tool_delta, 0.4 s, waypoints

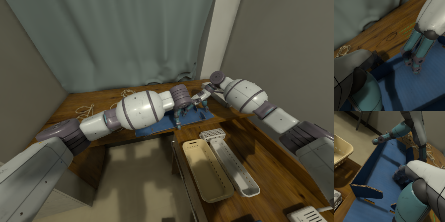R 194 499 578, -2 100 0, -97 -2 -23, 119, tips 21 -27 144, 30 143 145, 5 144 146. L 41 481 505, 1 100 -4, 32 -4 -95, 119, tips 21 31 143, 30 -153 137, 6 -144 147. Base. Head -9 40. Camera 611, 0 64 77, 100 0 0

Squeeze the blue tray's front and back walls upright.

R498499510501501499500t497503501i500500500m500498502 L501496505502500500491t501466511i500522510m500512500 B500500500
